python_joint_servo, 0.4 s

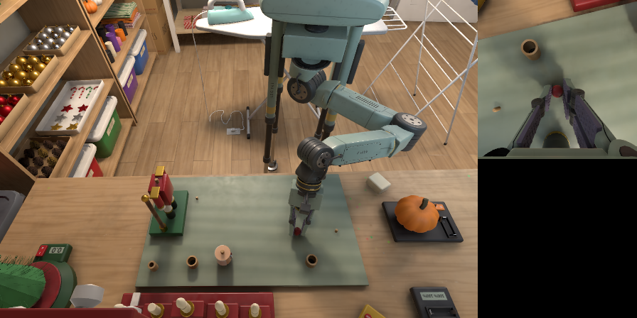R joints -64 88 74 120 103 90 -52, 736 36 900, 41 -1 -91, -4 -100 0, 20. Torso joints 614. Camera 1089 -25 1651, -59 -18 -78, -23 97 -4
arm.servo_j([-1.120, 1.536, 1.296, 2.094, 1.800, 1.569, -0.903])
arm.gripper.move(0.020)
torso.move(0.614)

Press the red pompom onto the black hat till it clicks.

arm.servo_j([-1.122, 1.567, 1.248, 2.092, 1.750, 1.597, -0.903])
arm.gripper.move(0.009)
